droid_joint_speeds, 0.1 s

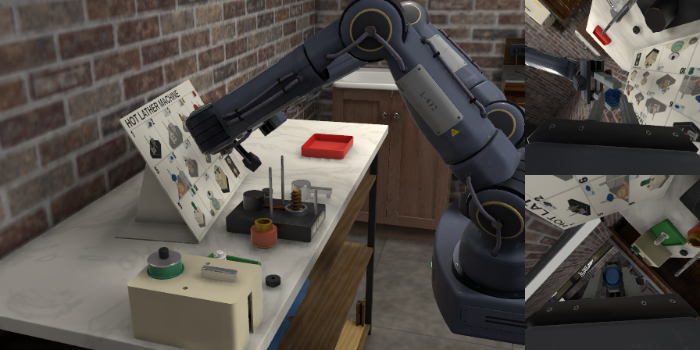R joints 17 46 32 85 54 43 14, 596 16 233, 26 95 -17, -64 4 -77, 34. L joints -17 42 -29 82 82 76 97, 592 37 239, 22 -95 -23, 74 31 -60, 26. Torso joints 511. Base. Camera 132 1123 555, 32 -88 -34, -94 -34 -3

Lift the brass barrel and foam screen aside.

[0.00, 0.00, 0.00, 0.00, 0.00, 0.00, 0.00, 0.73, 0.06, 0.02, 0.04, 0.03, 0.05, 0.05, -0.05, 1.00, 0.000, 0.000, 0.000, 0.00]
